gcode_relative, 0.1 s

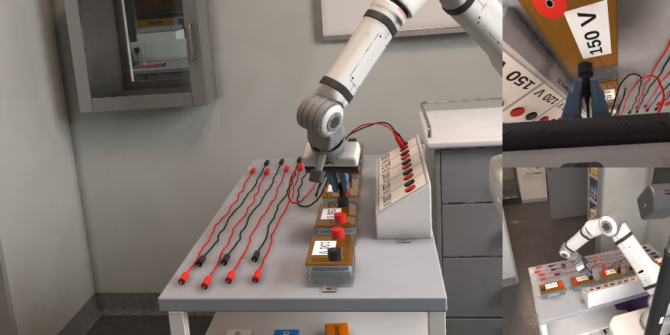R 500 191 95, -8 -59 -81, 99 -14 0, 11. Camera 351 1624 516, 22 -94 -25, -97 -21 -9

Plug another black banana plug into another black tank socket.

G91 G1 X-0.1 Y0.1 Z-2.8 A0.0 B0.0 C0.0 S0.0
